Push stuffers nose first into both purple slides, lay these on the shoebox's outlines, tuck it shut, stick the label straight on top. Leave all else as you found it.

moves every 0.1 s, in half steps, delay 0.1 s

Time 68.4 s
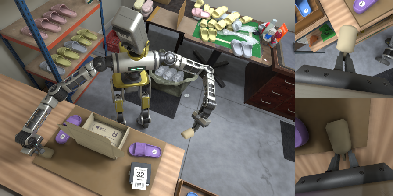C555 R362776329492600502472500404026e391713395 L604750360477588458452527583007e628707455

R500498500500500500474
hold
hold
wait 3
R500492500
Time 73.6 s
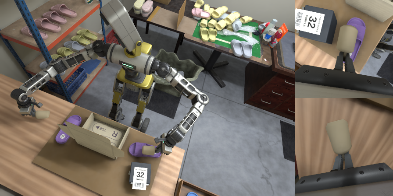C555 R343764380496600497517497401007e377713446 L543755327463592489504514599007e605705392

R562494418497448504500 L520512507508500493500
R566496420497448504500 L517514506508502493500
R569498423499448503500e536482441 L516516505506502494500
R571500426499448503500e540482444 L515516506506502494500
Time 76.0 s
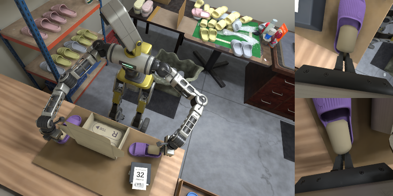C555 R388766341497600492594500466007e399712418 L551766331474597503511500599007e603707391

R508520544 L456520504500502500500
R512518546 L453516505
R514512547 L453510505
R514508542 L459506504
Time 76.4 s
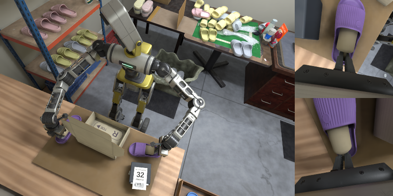C555 R389769350497600491594500465007e392718427 L543769332474597503512500599007e600711388

R513510536 L466504505
R512510530 L471504505
R509506525 L472504504
R507504521e487500518 L479502503
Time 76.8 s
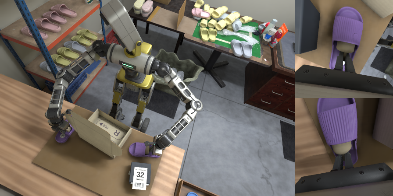C555 R392771358497600492594500465007e388721434 L535771333474597503512500599007e596713385

R507500517 L485500501
R505490509 L491488500
R502480504 L498476501
R500474500 L502474499
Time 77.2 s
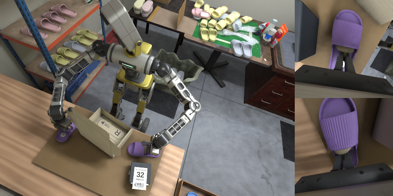C555 R394771361497600492594500466007e385721437 L531770333474597503512500599007e595714384

R500476500 L500480500
R500486500 L500488500
R500494500
hold
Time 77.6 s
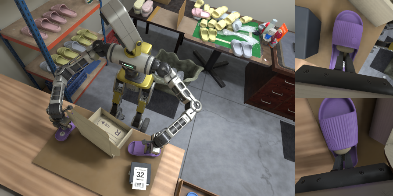C555 R394766362497600492594500466007e385720437 L531766333474597503512500599007e595713384

hold
hold
hold
hold
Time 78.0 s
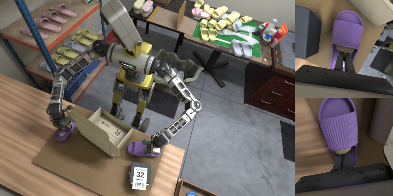C555 R394766362497600492594500466007e385720437 L532766333474597503512500599007e595713384

hold
hold
hold
hold
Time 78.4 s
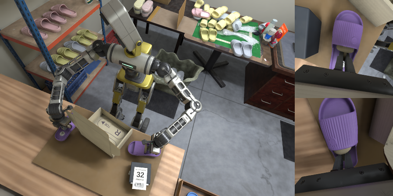C555 R394766362497600492594500466007e385720437 L531766333474597503512500599007e595713384

hold
hold
hold
hold
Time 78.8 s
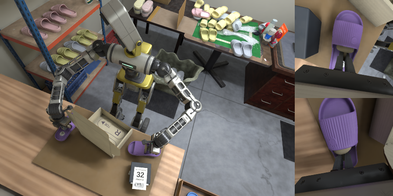C555 R394766362497600492594500466007e385720437 L531766333474597503512500599007e595713384

hold
hold
hold
hold
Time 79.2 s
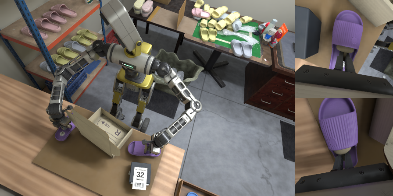C555 R394766362497600492594500466007e385720437 L531766333474597503512500599007e595713384

hold
hold
hold
hold
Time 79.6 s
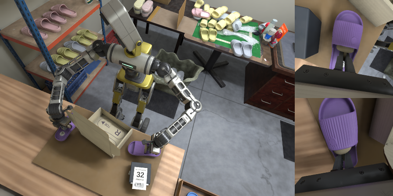C555 R394766362497600492594500466007e385720437 L531766333474597503512500599007e595713384

hold
hold
hold
hold
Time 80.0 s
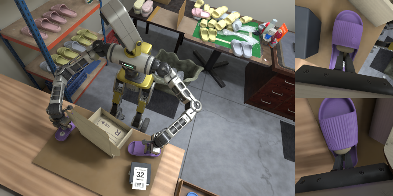C555 R394766362497600492594500466007e385720437 L531766333474597503512500599007e595713384

hold
hold
hold
hold
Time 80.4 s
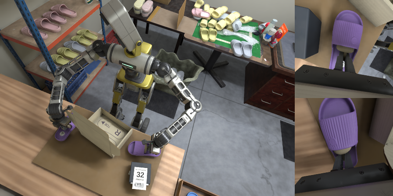C555 R394766362497600492594500466007e385720437 L531766333474597503512500599007e595713384

hold
hold
hold
hold
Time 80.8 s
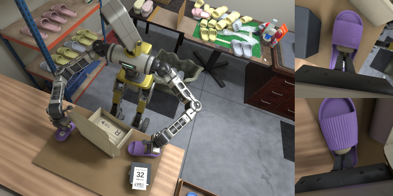C555 R394766362497600492594500466007e385720437 L531766333474597503512500599007e595713384

hold
hold
hold
hold
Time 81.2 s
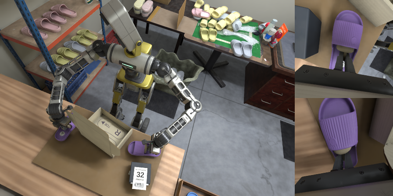C555 R394766362497600492594500466007e385720437 L531766333474597503512500599007e595713384

hold
hold
hold
hold
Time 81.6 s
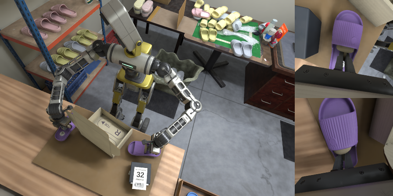C555 R394766362497600492594500466007e385720437 L531766333474597503512500599007e595713384

hold
hold
hold
hold
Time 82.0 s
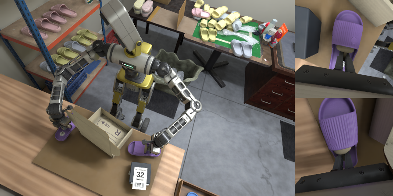C555 R394766362497600492594500466007e385720437 L531766333474597503512500599007e595713384

hold
hold
hold
hold
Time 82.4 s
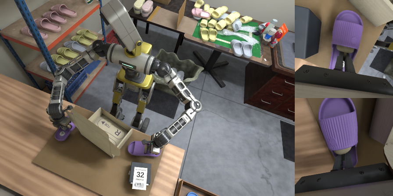C555 R394766362497600492594500466007e385720437 L531766333474597503512500599007e595713384

hold
hold
hold
hold
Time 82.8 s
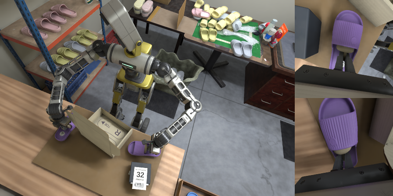C555 R394766362497600492594500466007e385720437 L531766333474597503512500599007e595713384

hold
hold
R498500501
R490496503 L500496500
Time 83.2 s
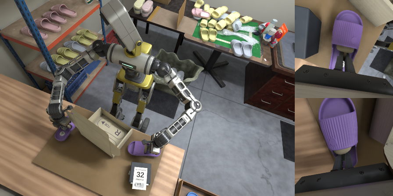C555 R394766362497600492594500466007e385720437 L531766333474597503512500599007e595713384

R478492505 L500492500
R465486508497500499500 L502484499499502498500
R461480508495498498500 L504480495494504494500
R468474499486494499500 L511476491488510486500
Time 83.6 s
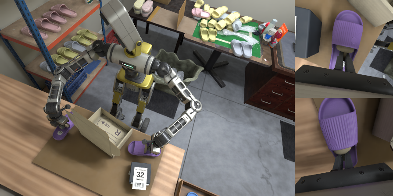C555 R389765363497600491594500466007e383719439 L532764333475597503513500599007e595712384

R480468488477490499500 L520472487484516479500
R491466480470484499500 L529470482480522472500
R502464474463480500500 L532470480476528465500
R506464474457480501500 L534468483475530463500
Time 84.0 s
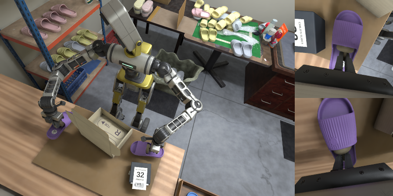C555 R384758361499597475596494473007e379718445 L536758330489599494525509597007e595709382

R508466477455480502500 L537466484475530463500
R509468479455480502500 L537466484476528461500
R509466479454480503500 L534466483476528461500
R509466479452480504500 L530466484479528461500
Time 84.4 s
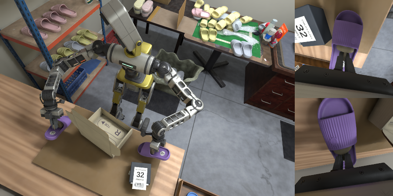C555 R386751355504584445599489491007e376719456 L544751327514596475549515586007e595706381

R511468483453480505500e491504550 L528466485478526460500
R511472483453482505500e494504547 L526470486477524458500
R512476484452484504500 L525476486478524460500
R512486489455488504500 L518488492480520463500
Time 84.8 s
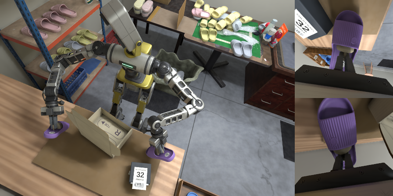C555 R388744351512560421599493509007e374721466 L550744323535582455569510571007e595704381

R511498494462490502500 L512500498482516467500
R504510500473494501500 L504512503486512475500
R499522507484498500500 L499522507492506486500
R500526512 L497526511496502493500
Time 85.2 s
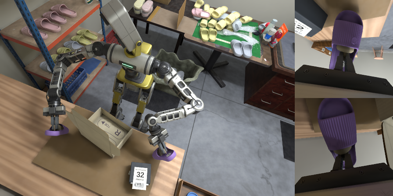C555 R390743350517536408598499518007e375724472 L553744322546565440579501561007e595705381

R500526512498498501500 L494526510
R500528509 L493528508
R500530509 L494524506
R502530508506500499500 L494520506
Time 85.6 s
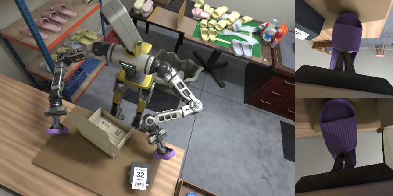C555 R390747352517530406598501519007e375724475 L552748324548562437580500560007e594707381

R501520506 L496516505
R502518504
hold
hold
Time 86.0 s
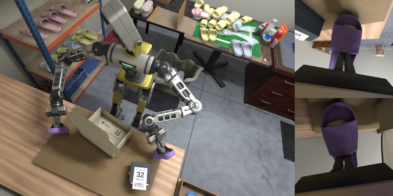C555 R390748353517530406598501518007e376724476 L552749325548561437580500561007e593708381

R501508502 L496506500506502503500
R500498504511498499500 L493492499508502507500
R499486523516498500500 L477470504513502516500
R496474546520496503500 L456448511517500523500
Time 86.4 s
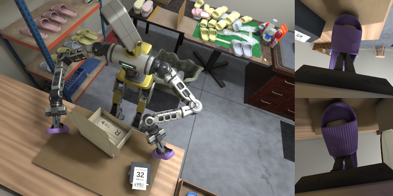C555 R390749354518534408598500519007e375724476 L550748325545565439580500560007e594708381

R492476573526492506500 L428444531524498530500
R494484592531490510500 L407450547528498539500e467466468
R500488600533488514500 L397460561532496542500e466448466
R509486595532484517500 L393470570535492542500e462446468
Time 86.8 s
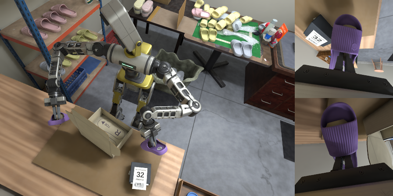C555 R388744370520553418597502524007e371710486 L534737332527584453579509561007e589703376

R522486586528480519500 L387484573537488542500e457464471
R534486575524480519500 L385496573537486539500e451490472
R546488559519480517500 L384510566535486535500
R555488543515480515500 L382520563535486531500
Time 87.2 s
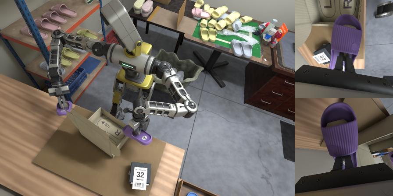C555 R394741388521571433592509538007e371693495 L509734348503598479569513571007e579695369

R561488519509480513500 L382530560535486526500
R566492500506482511500 L388538557532488521500
R566494482501486506500 L396544552528490519500
R559496470499490503500 L408544548525490516500
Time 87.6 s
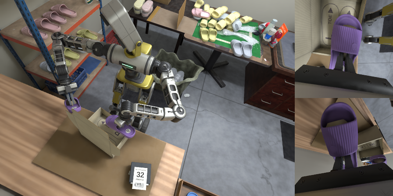C555 R407739391523577441585514551007e370696493 L484741361486599503560506580007e564702365

R545498470498492501500 L432536538517492511500
R530500476 L457526526510496506500
R514500488 L480512513
R505500497 L493504504501500502500
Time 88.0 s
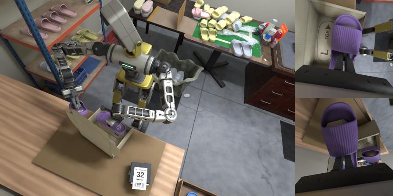C555 R416738386525577441582515555007e370709482 L471747368479597514556501583007e554709364

hold
hold
L502500499
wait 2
L498514501
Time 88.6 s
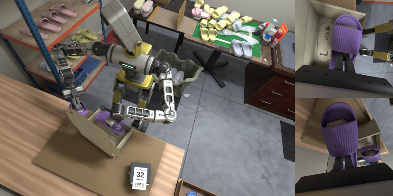C555 R416738386525577441582515555007e370710481 L471748368478597514556501583007e553709364

L496530500499502498500
L496550500
L496564502
L499568503
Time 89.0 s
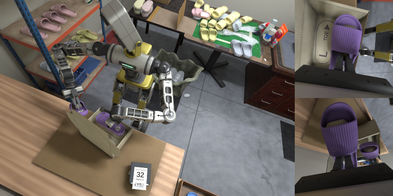C555 R416738386525577441582515555007e370710481 L470754368479597514557501582007e553712365

L500562500
L500548500
L500534500
L500522500
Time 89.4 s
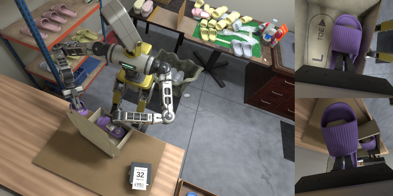C555 R416738386525577441582515555007e370710481 L470767368479597514557501582007e553718367

L500514500
hold
hold
hold
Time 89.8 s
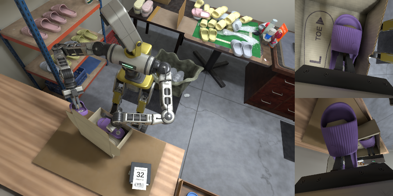C555 R416738386525577441582515555007e370710481 L470771368479597514557501582007e553719368

L500500500499500498513
hold
hold
hold
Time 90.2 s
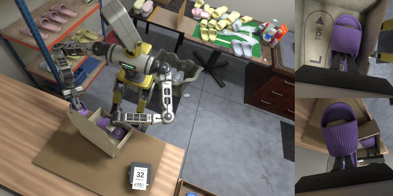C555 R416738386525577441582515555007e370710481 L470771368480597513557501582020e553719367

L500498500
L504486498
L504470495
R500500500 L508444493
L511426491500496500510
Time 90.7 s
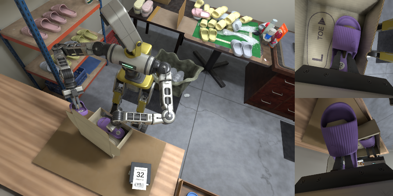C555 R416738386525577441582515555007e370710481 L471766368480597513557501582020e553718367

L517428489499486503500
L520442487497476504500
L521464484496462505500
L523484480494452506500
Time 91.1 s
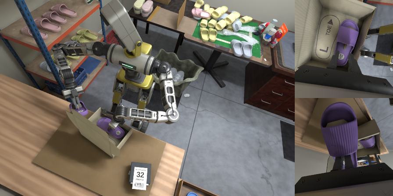C555 R416739386525577441582515555007e370710481 L474752365476597509545503589030e558711365

L525496479494446506500
L525500479495444507500
L523500480494446510500
L525500479495446512500
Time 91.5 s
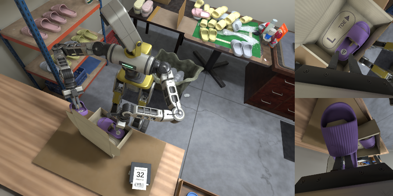C555 R416739386525577441582515555007e370710481 L480751361471595493506509599030e566711367

L525500479496446514500
L524500482496446514500
L524500482494446515500
L525500479495448516500
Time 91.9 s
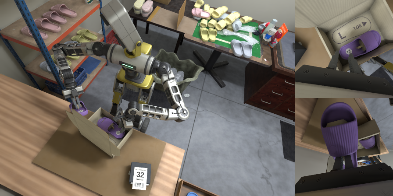C555 R416739386525577441582515555007e370710481 L485751356467592477465511593030e573713370

L525500479494448519500
L524502482495448521500
L524502482495452521500
L524502482494456519500
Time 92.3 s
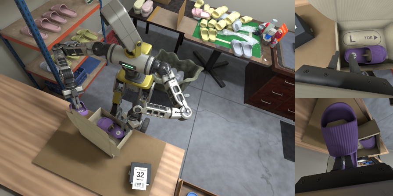C555 R416739386525577441582515555007e370710481 L491751352466586461431506572030e580716374

L518502488497466515500
L511502491499478510500
L504500495498490505500
L502500499
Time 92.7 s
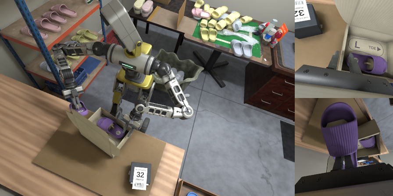C555 R416739386525577441582515555007e370710481 L494751350468581451417500555030e583718377

hold
hold
hold
L496510497
L495520496
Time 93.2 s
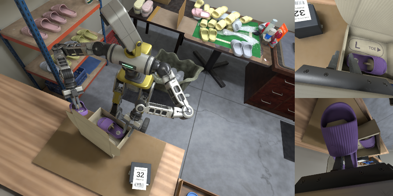C555 R416739386525577441582515555007e370710481 L494751350467581451417500555030e583718377

L496532493
L494538489
L492540490
L495536491
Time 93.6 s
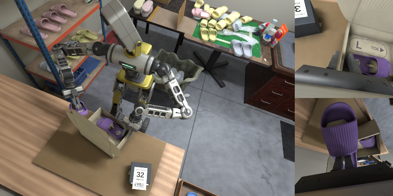C555 R416739386525577441582515555007e370710481 L493757348467581451417500555030e583721378

L496526493e496504502
L497516495e496500500
L499508498e496498500
Le498500501
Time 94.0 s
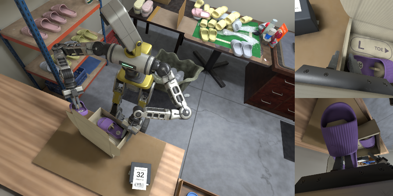C555 R416738386525577441582515555007e370709482 L492763346467581451417500555030e582723379

hold
L500498500500500500470
hold
hold
